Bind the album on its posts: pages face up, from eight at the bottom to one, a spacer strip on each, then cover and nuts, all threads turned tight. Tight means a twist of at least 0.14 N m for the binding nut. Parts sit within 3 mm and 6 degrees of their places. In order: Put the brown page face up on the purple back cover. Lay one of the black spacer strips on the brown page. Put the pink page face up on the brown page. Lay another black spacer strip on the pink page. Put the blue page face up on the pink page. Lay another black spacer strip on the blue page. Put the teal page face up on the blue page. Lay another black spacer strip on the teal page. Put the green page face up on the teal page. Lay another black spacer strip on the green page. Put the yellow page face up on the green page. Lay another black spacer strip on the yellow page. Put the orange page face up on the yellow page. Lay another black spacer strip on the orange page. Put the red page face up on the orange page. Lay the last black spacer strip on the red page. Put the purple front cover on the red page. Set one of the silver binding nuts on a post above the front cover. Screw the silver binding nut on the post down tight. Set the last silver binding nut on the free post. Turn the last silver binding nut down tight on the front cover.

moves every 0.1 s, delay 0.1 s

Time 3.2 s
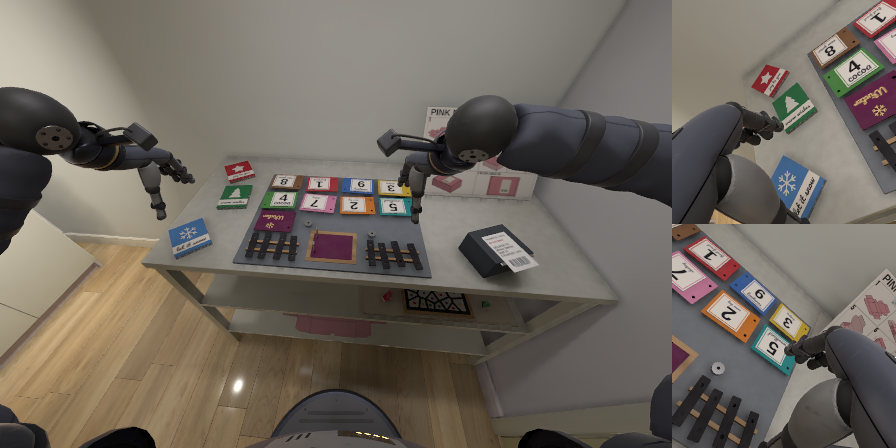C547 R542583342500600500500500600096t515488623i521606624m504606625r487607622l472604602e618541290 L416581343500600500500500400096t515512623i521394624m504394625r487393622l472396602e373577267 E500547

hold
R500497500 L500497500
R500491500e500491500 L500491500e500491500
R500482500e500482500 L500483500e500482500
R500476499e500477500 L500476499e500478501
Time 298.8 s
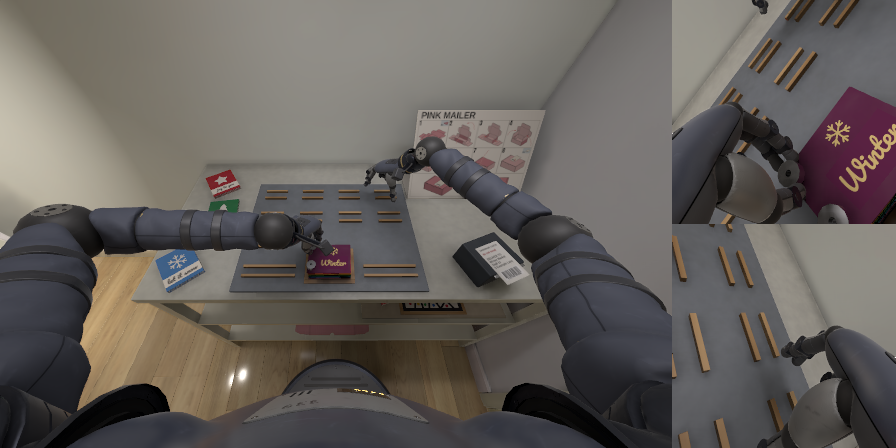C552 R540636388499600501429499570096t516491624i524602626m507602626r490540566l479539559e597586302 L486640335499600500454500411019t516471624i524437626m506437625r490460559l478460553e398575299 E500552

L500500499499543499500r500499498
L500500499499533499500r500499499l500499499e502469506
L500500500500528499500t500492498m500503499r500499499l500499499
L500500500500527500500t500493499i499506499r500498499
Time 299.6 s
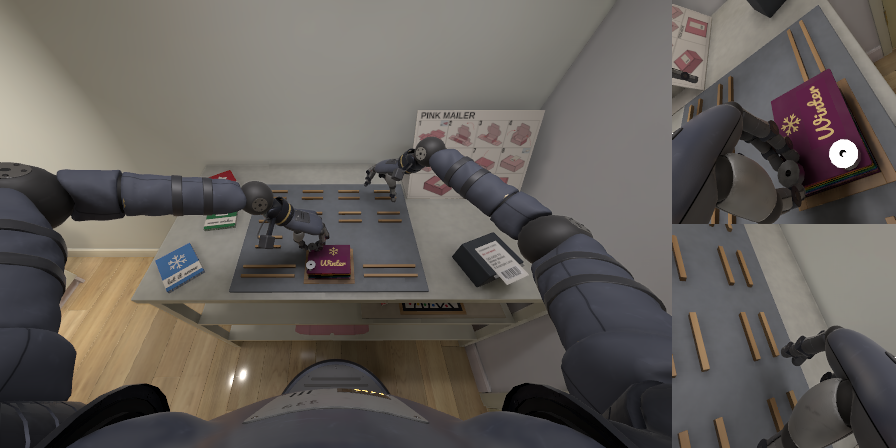C552 R540636388499600501429499570096t516491624i524602626m507602626r490540566l479539559e596586302 L485640335499600500401499488019t516471625i524437626m506437625r490457557l478458552e397558301 E500552

L500500500500537500500l500500499
L500500500500545500500t499492498r500500499e525518514
L500500500499551500500t499493498i499506498m500502499
L500500500500554500500e542508521
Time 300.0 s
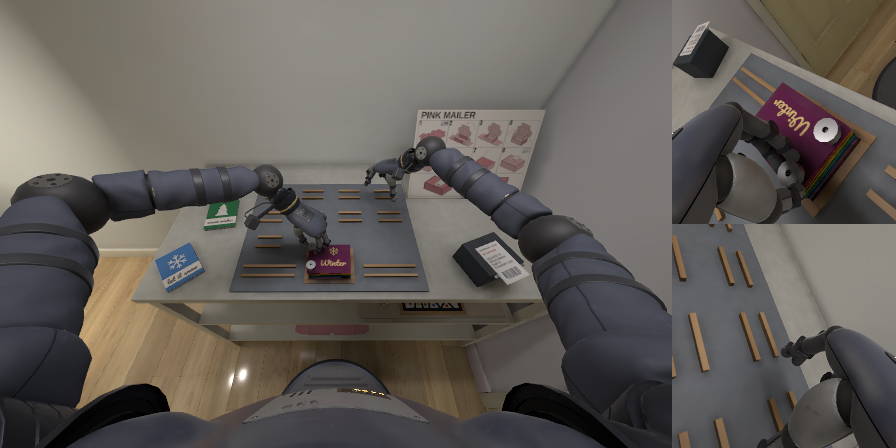C552 R540636388499600501429499570096t516491624i524602626m507602626r490540566l479539559e597586302 L486640335500600500411500545019t515471624i524437626m506437625r490457556l478458551e403566305 E500552

L500500500500554500500t499492498l500500501
L500500500500554500500t500490497m500503499e547499518
L500500500500554500500t500489497i499507498
L500500500501554501500l501500500
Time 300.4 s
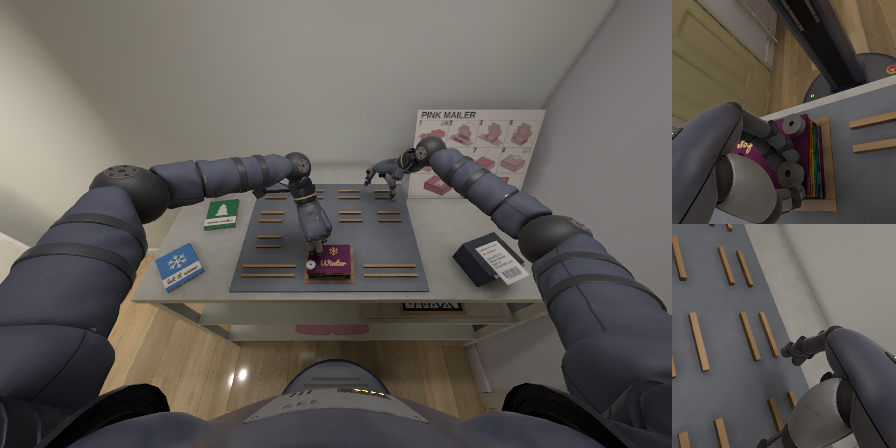C552 R540636388499600501429499570096t516491624i524602626m507602626r490540566l479539559e597586302 L486639335501600500469501595019t515471624i524437626m506437625r490457556l478458552e421568313 E500552

L500500500501554501500e539493508
L500500500501554501500
L500500500501554501500e527488504
L500500500501552501500
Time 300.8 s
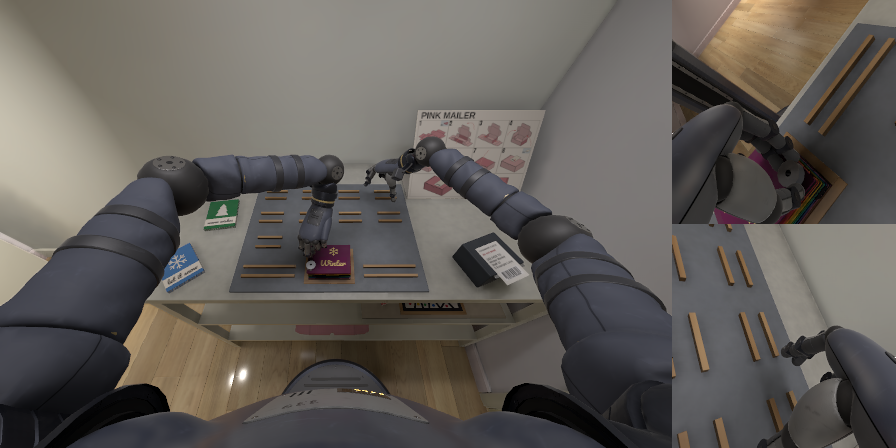C552 R540636388499600501429499570096t516491624i524602626m507602626r490540566l479539559e596586302 L486640335501600499546500589019t515471624i524437626m506437625r490457556l478458551e437566316 E500552

L500500500501540501500
L500500500501526500500
L499500500501513500500
Lt499491498i499506498l500500499
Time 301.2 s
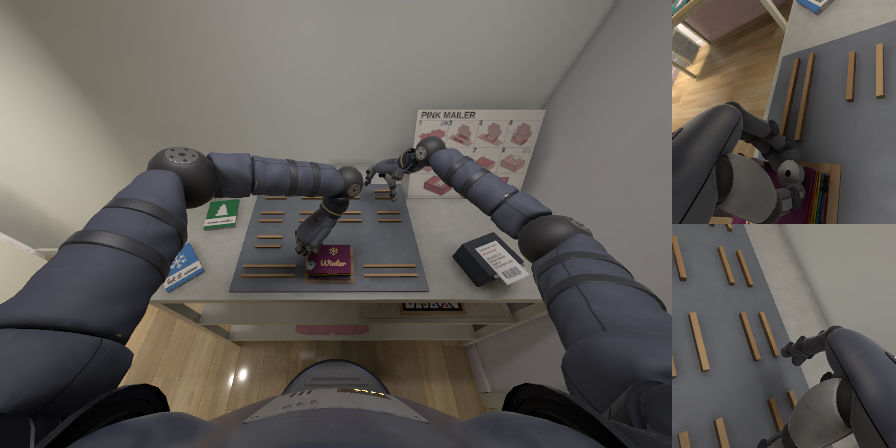C552 R540636388499600501429499570096t516491624i524602626m507602626r490540566l479539559e596586302 L486640335500600499584500555019t515471624i524438626m506437625r490457556l478458551e443563317 E500552

Lt499493499i499505499m500501500
Ll500500501
Lt500493499i499504499r500500501l500500501
L500500500t500497499i500502499
Lt500500499i500500499m500500499r500500499l500500499
L500500500500492500500t500502500i500498500m500498500r500500499e500499500
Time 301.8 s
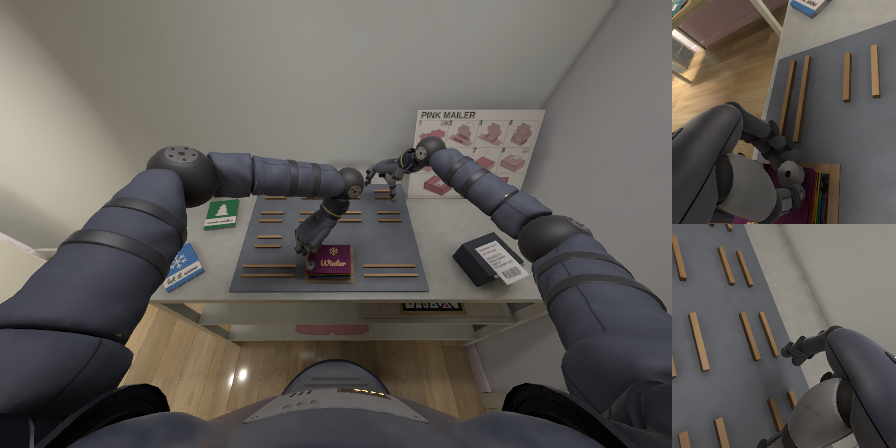C552 R540636388499600501429499570096t516491624i524602626m507602626r490540566l479539559e596586302 L485640335500600500584500554020t515472625i524437626m506437625r490457557l478458552e443562317 E500552

L500500500500481500500t500503500i500497500m500497500
L500500500500467500500t500504500i500496500m500496500
L500500499500455500500i500493500m500495500r500500503l500500502e485511498
L499500500500449500500i500495500r500501504l501502505
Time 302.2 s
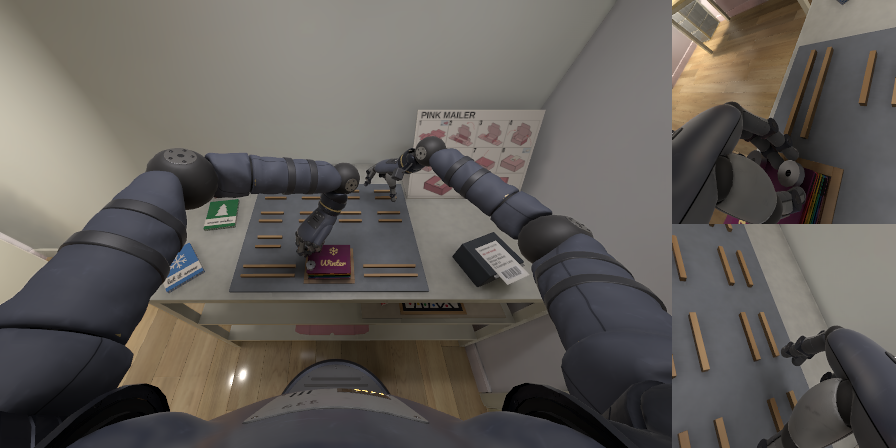C552 R540636388499600501429499570096t516491624i524602626m507602626r490540566l479539559e596586302 L486640335500600500567500574026t515475624i524434626m506434625r490457556l477458551e442564317 E500552

L499500500500447500500r500502507l501501503e472506496
L499500500500447500500i499500500l501502505
L500499500501447500500r500500503l500500503
L500500499501446499500r500500502e455502488
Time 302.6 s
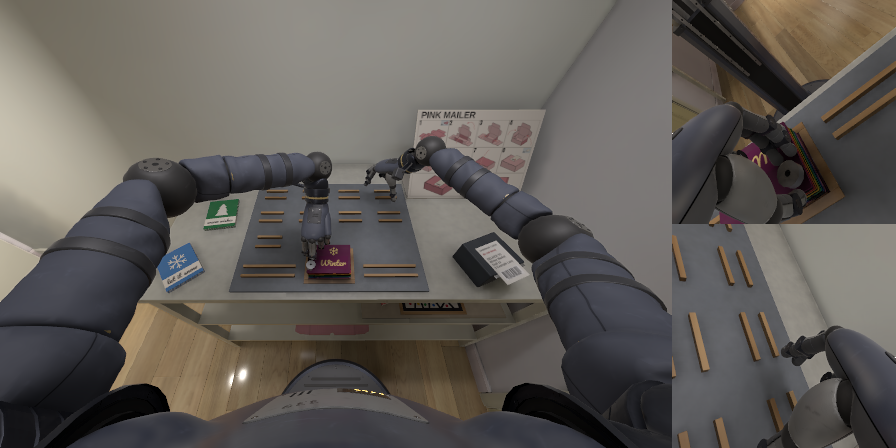C552 R540636388499600501429499570096t516491624i524602626m507602626r490540566l479539559e596585302 L486640335499600500496500600032t515477624i524429626m506430625r490459562l478460555e430567315 E500552

L499500499500446499500r500500502l501500502
L499499500500447499500l501500501
L500500499500447499500r500500502l501500501e455494479
L500500499501447500500l500501501
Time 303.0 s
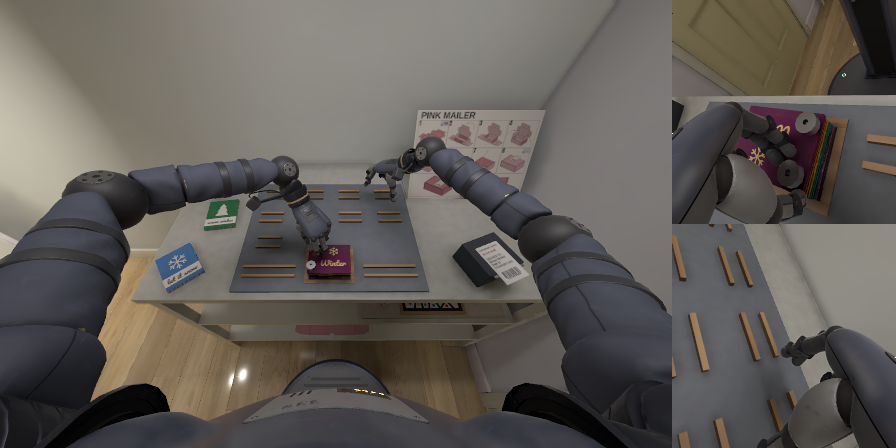C552 R540636388499600501429499570096t516491624i524602626m507602626r490540566l479539559e596586302 L486640335499600500426500567032t515477624i523430626m506430625r490459565l479460558e411568308 E500552

L500499499501449500500e470479484
L501499499501457499500e481472490
L500499499500468499500
L500500500500474500500
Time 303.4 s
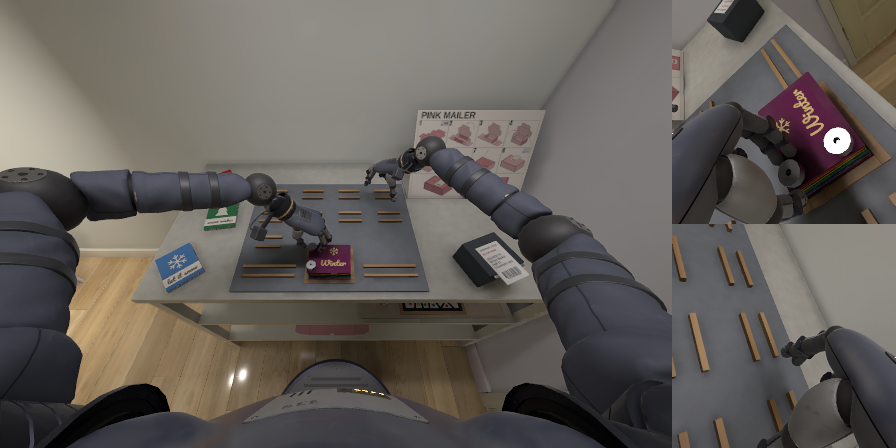C552 R540636388499600501429499570096t516491624i524602626m507602626r490540566l479539559e597586302 L486640335499600500400499500032t515477624i523430626m506430625r490459566l478461559e399560302 E500552

L500500500500476500500e502480501
L501500498500476500500e497495498
Re500499500 L501500498500474500500e489518492
L500499500500472500500e485534488
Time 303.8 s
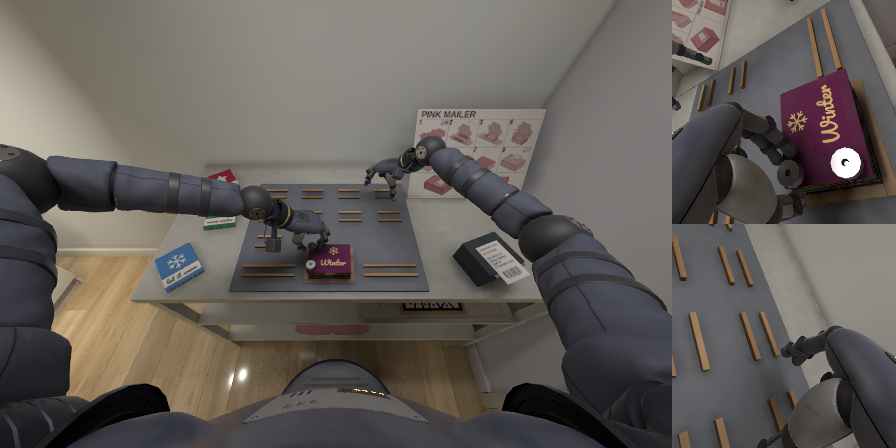C552 R540636388499600501429499570096t516491624i524602626m507602626r490540566l479539559e596585302 L485639334499600500407499464032t515477624i523430626m506430625r490459566l478461559e398553302 E500552

L499500501500472500500e488542487
L500500502500467500500t500495500i500506500m500505500e494549487
L500500501501457500500
L500500501501449500500t500495500i500507499m500505500
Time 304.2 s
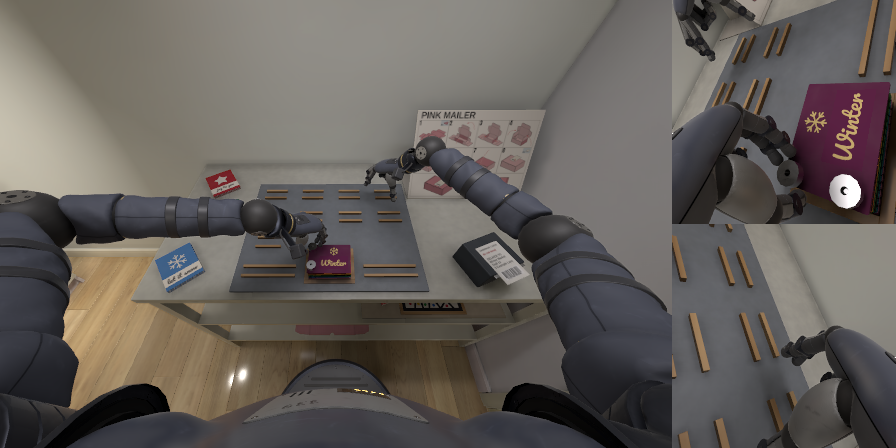C552 R540636388499600501429499570096t516491624i524602626m507602626r490540566l479539559e597585302 L486640334500600499430499428030t515476624i523431626m506431625r490459566l478461559e394570297 E500552

L501499501501446500500t500496500i500505499m500505500
L501499500500449501500t500499500i500502499
L501500500500457501500t502496499i500502500m500501500r500500499
L500500499500471501500t502491497i499503499m500501498r500500497l501499498
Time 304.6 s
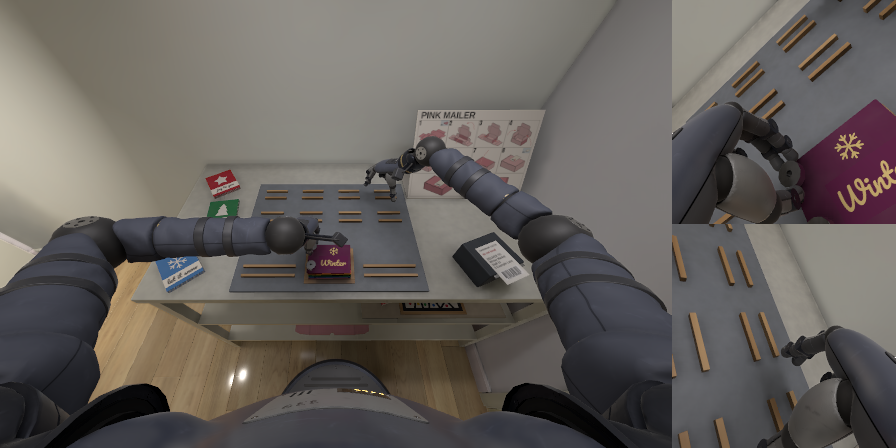C552 R540636388499600501429499570096t516491624i524602626m507602626r490540566l479539559e596586302 L485639335501600499498499400021t514472625i524437625m506437626r490459566l478461559e404584300 E500552

L500500499t503489497i499504499m500502498
L500500500500506501500i499506498m500504498r500500497l501499497e497494501
L500500500500525501500r500500497
L500500500500539500500l500500498
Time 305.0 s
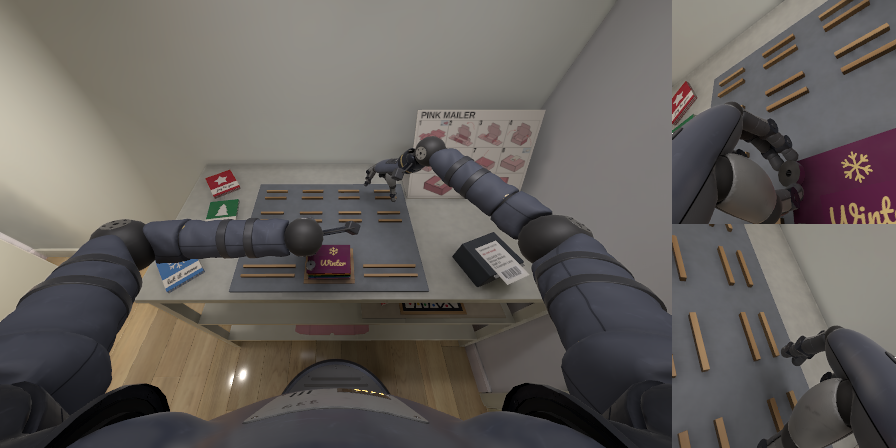C552 R540636388499600501429499570096t516491624i524602626m507602626r490540566l479539559e596586302 L485639335500600500520500402019t515471624i524437625m506437624r490459563l479460557e409587302 E500552

L501500500500548500500t500490498r500500497l500500498e464477486
L501500499500551500500
L500501499499550499500r500499497l500499498e476471491
L500501499499547499500
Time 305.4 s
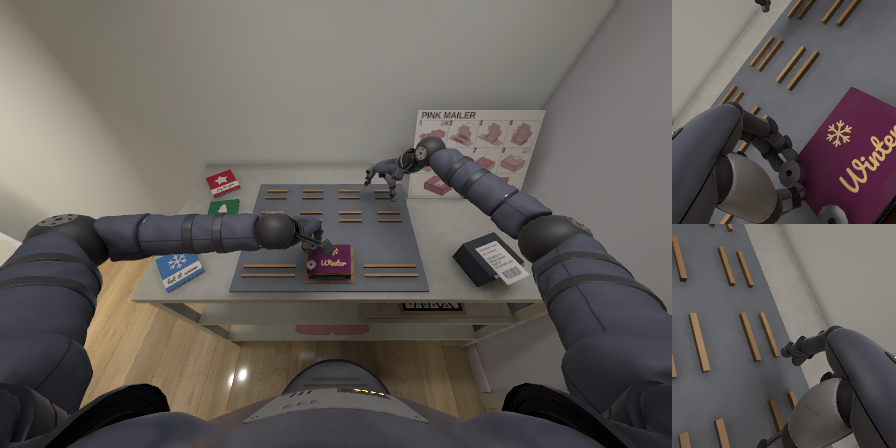C552 R540636388499600501429499570096t516491624i524602626m507602626r490540566l479539559e597586302 L486639335499600500456500410019t515471624i524437625m506437624r490459560l479460554e397578297 E500552

L500500499499540499500m500503499r500499497l500499498
L501500499500534499500
L500500499500532500500
L500500500500532500500r500499499l500499499
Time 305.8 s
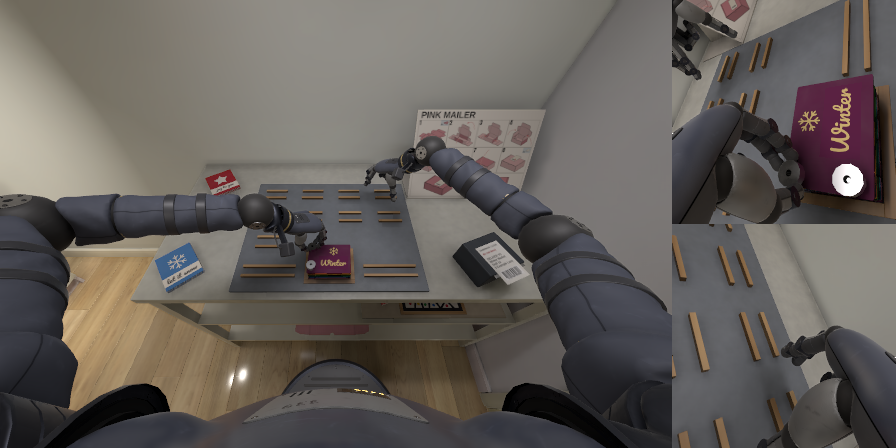C552 R540636388499600501429499570096t516491624i524602626m507602626r490540566l479539559e597585302 L485639335500600500413500451019t515470624i524437625m506437624r490458557l478459552e393567297 E500552

L501501500500532500500
L500500500500532500500e511504508
L500500499500535500500
L501500499500541500500
